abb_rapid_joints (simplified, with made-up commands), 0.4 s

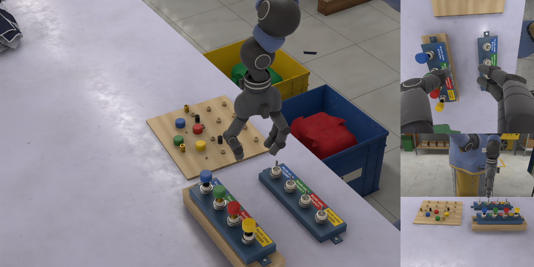R joints -25 129 22 106 -70 31 -4, 671 -543 1093, 0 1 -100, -66 75 1, 59, tips 0 -48 177, 15 33 178, -15 34 178. Torso joints 625. Base. Camera 1848 -162 2124, -71 -32 -62, -38 92 -4
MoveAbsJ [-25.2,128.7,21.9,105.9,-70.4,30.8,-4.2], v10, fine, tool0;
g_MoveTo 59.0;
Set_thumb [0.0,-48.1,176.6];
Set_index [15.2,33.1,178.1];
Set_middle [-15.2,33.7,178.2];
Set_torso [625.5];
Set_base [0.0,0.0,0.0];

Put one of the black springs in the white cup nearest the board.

MoveAbsJ [-18.7,127.3,13.1,105.9,-69.9,31.0,-9.8], v200, fine, tool0;
g_MoveTo 29.1;
Set_thumb [0.0,-28.5,176.6];
Set_index [15.2,21.2,178.2];
Set_middle [-15.2,21.7,178.3];
